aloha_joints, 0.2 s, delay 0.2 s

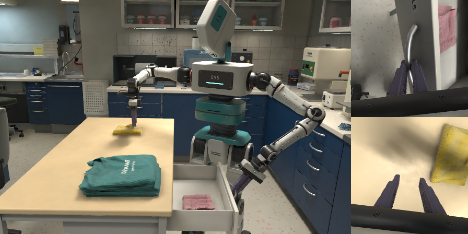R joints 89 110 -99 124 -97 89 73, 229 -499 920, -11 -6 -99, -84 -54 12, 47. L joints 19 65 -63 104 73 -27 56, 381 221 716, 30 -51 -81, 40 -70 59, 12. Torso joints 399. Base. Camera 1636 596 1442, -84 -48 -26, -50 87 2
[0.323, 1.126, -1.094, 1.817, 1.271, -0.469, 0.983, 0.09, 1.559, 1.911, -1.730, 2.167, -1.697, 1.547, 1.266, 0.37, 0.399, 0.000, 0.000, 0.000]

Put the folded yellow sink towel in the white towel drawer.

[0.322, 1.131, -1.094, 1.817, 1.269, -0.471, 0.986, 0.00, 1.505, 1.976, -1.731, 2.062, -1.730, 1.521, 1.121, 0.37, 0.399, 0.000, 0.000, 0.000]
